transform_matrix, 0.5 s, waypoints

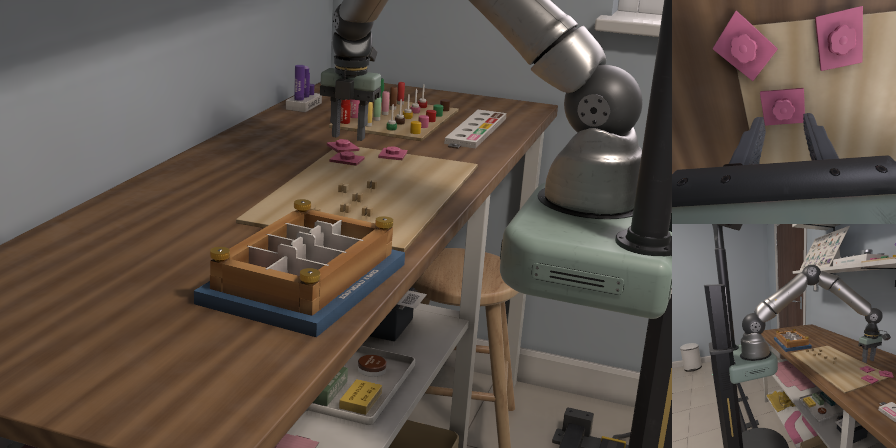R 560 -259 67, 0 0 -100, -100 -4 0, 42. Base. Camera -174 1616 639, 35 -87 -36, -92 -39 4
matrix: 0.037 -0.999 0.001 0.560 -0.999 -0.037 0.000 -0.259 0.000 -0.001 -1.000 0.067; gripper: 0.042
base: 0.000 0.000 0.000

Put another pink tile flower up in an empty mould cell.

matrix: 0.045 -0.999 -0.001 0.560 -0.999 -0.045 0.001 -0.259 -0.001 0.001 -1.000 0.030
